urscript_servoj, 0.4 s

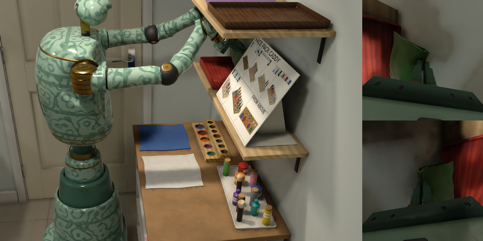R joints 96 6 -57 62 57 -91 -17, 728 -66 1300, 86 1 -50, -50 2 -86, 4. L joints 95 10 -55 64 57 -92 -22, 733 103 1306, 87 1 -50, 50 -2 87, 6. Torso joints 373. Base. Camera 154 -1751 1896, 16 86 -48, 99 -16 4
servoj([1.6772, 0.1100, -1.0033, 1.0809, 0.9975, -1.5908, -0.2978]) # right
rq_move(245) # right
servoj([1.6606, 0.1728, -0.9533, 1.1118, 0.9982, -1.6030, -0.3863]) # left
rq_move(240) # left
set_torso([0.373])
set_base([0.000, 0.000, 0.0000])

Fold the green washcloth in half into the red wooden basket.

servoj([1.6702, 0.1098, -1.0070, 1.0760, 0.9893, -1.5777, -0.3015]) # right
rq_move(251) # right
servoj([1.6569, 0.1678, -0.9551, 1.1022, 0.9992, -1.6011, -0.3893]) # left
rq_move(237) # left
